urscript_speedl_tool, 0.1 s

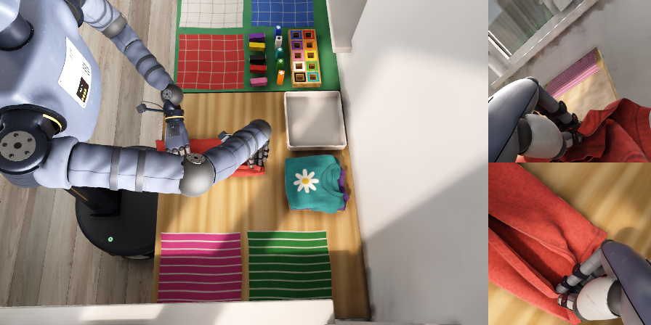R 35 1196 476, 1 87 -50, -2 50 87, 0, tips 14 40 125, 22 52 126, 3 52 126, -13 47 122, -28 49 109. L -216 1190 474, 6 87 -50, -10 50 86, 0, tips 14 -40 125, 22 -52 126, 4 -52 126, -12 -47 122, -28 -49 109. Base. Camera 1985, 1 93 37, 100 -1 0

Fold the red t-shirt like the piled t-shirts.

speedl(in_tool([0.000, 0.008, -0.002, -0.35, -0.01, 0.00]), a=5) # right
rq_move(255) # right
set_thumb([-0.020, -0.190, 0.090]) # right
set_index([0.020, 0.170, 0.070]) # right
set_middle([0.000, 0.110, 0.030]) # right
set_ring([0.000, 0.050, 0.000]) # right
set_little([-0.020, 0.070, 0.010]) # right
speedl(in_tool([-0.009, 0.002, -0.010, -0.35, 0.04, -0.02]), a=5) # left
rq_move(255) # left
set_thumb([-0.020, 0.190, 0.090]) # left
set_index([0.020, -0.150, 0.060]) # left
set_middle([0.000, -0.110, 0.030]) # left
set_ring([0.000, -0.050, 0.000]) # left
set_little([-0.020, -0.070, 0.010]) # left
set_base([0.000, 0.000, 0.00])
